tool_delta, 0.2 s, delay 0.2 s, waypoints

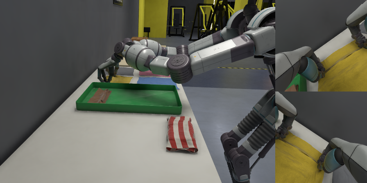R -177 443 1709, 1 100 0, -100 1 6, 0, tips 21 46 154, 29 61 154, 6 61 152. L -198 441 1509, 1 100 1, 99 0 -13, 0, tips 21 -46 153, 30 -63 155, 5 -62 153. Base. Camera 465, 1 32 95, 100 -2 0

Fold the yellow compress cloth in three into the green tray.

R500496477500500500500t502520493i500489495m500498499 L500504478500500500500t502483494i499513495m501504499 B500501500
